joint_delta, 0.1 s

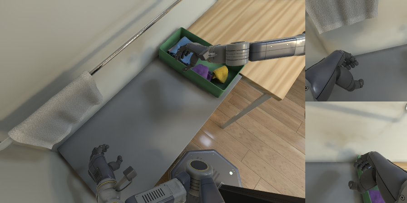R joints 69 83 -98 115 36 -54 97, 529 -223 183, 30 36 -88, 90 -42 13, 45, tips 15 17 124, 21 77 126, 4 77 125, -12 77 122, -27 80 109. L joints -38 36 80 116 13 -98 -27, 480 233 148, 22 -44 -87, -97 -15 -17, 45, tips 15 -17 124, 21 -77 125, 4 -77 125, -12 -77 122, -28 -80 109. Torso joints 559. Camera 315 171 775, 28 -28 -92, -74 -67 -3

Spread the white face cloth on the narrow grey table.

R488442503529423471570501t500500500i500501500m500500500r500500500l500500500 L497510542497532512520499t500500500i500500500m500499500r500500500l500500500
